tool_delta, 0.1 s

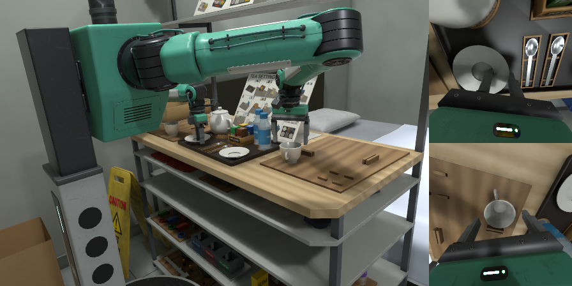R 235 339 1031, 0 100 0, -87 0 49, 96. L -95 398 1303, 0 100 0, 35 0 -93, 35. Base. Camera 427, -3 30 95, 100 8 0

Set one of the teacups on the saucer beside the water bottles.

R500498519500500499500 L500500505500500500490 B500500500
